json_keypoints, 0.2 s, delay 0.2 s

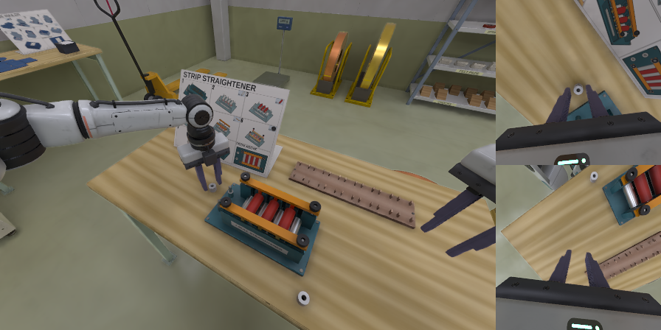R 330 -330 179, 0 0 -100, 90 44 0, 36. L 526 162 35, 0 0 -100, 61 -80 0, 38. Base. Camera 150 8 516, 70 7 -72, 10 -100 0
{"right": {"points": [329.6, -330.6, 299.3, 304.7, -342.7, 179.2, 355.0, -318.2, 179.3]}, "left": {"points": [525.9, 161.8, 154.9, 543.3, 138.8, 34.8, 508.0, 185.2, 34.9]}, "base": [0.0, 0.0, 0.000]}

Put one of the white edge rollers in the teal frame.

{"right": {"points": [329.9, -330.4, 299.1, 304.9, -342.4, 179.1, 355.2, -317.9, 179.2]}, "left": {"points": [527.3, 162.0, 138.5, 544.8, 138.9, 18.4, 509.5, 185.3, 18.5]}, "base": [0.1, 0.0, 0.000]}
